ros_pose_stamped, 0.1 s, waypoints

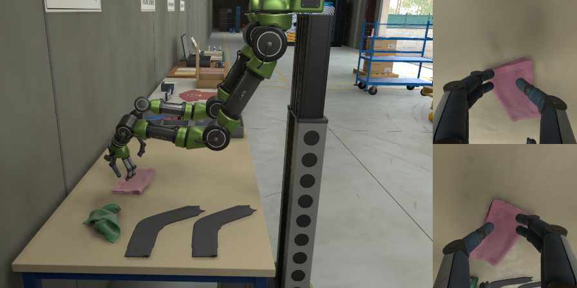R 644 -130 909, -9 8 -99, -88 -47 4, 36, tips 0 -27 145, 12 27 146, -12 26 146. L 635 113 908, -10 -9 -99, 88 -48 -4, 36, tips 0 27 145, 12 -26 147, -12 -26 146. Base. Camera 254 1590 1556, 0 -95 -32, -100 -1 2
right_pose: {position: {x: 0.6438, y: -0.1298, z: 0.9092}, orientation: {x: -0.856, y: 0.513, z: 0.062, w: 0.012}}
right_gripper: {position: 0.0363}
right_thumb: {thumb_x: 0.0000, thumb_y: -0.0272, thumb_z: 0.1453}
right_index: {index_x: 0.0115, index_y: 0.0265, index_z: 0.1462}
right_middle: {middle_x: -0.0115, middle_y: 0.0259, middle_z: 0.1464}
left_pose: {position: {x: 0.6350, y: 0.1127, z: 0.9076}, orientation: {x: 0.858, y: 0.510, z: -0.064, w: 0.012}}
left_gripper: {position: 0.0362}
left_thumb: {thumb_x: 0.0000, thumb_y: 0.0272, thumb_z: 0.1453}
left_index: {index_x: 0.0115, index_y: -0.0261, index_z: 0.1466}
left_middle: {middle_x: -0.0115, middle_y: -0.0261, middle_z: 0.1461}
base: {forward: 0.0000, left: 0.0000, turn_left: 0.000}

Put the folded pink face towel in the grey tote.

right_pose: {position: {x: 0.6433, y: -0.1299, z: 0.9100}, orientation: {x: -0.855, y: 0.514, z: 0.063, w: 0.010}}
right_gripper: {position: 0.0362}
right_thumb: {thumb_x: 0.0000, thumb_y: -0.0287, thumb_z: 0.1453}
right_index: {index_x: 0.0115, index_y: 0.0269, index_z: 0.1465}
right_middle: {middle_x: -0.0115, middle_y: 0.0258, middle_z: 0.1465}
left_pose: {position: {x: 0.6344, y: 0.1127, z: 0.9069}, orientation: {x: 0.858, y: 0.510, z: -0.063, w: 0.012}}
left_gripper: {position: 0.0371}
left_thumb: {thumb_x: 0.0000, thumb_y: 0.0278, thumb_z: 0.1458}
left_index: {index_x: 0.0115, index_y: -0.0271, index_z: 0.1463}
left_middle: {middle_x: -0.0115, middle_y: -0.0264, middle_z: 0.1462}
base: {forward: -0.0001, left: 0.0004, turn_left: 0.001}
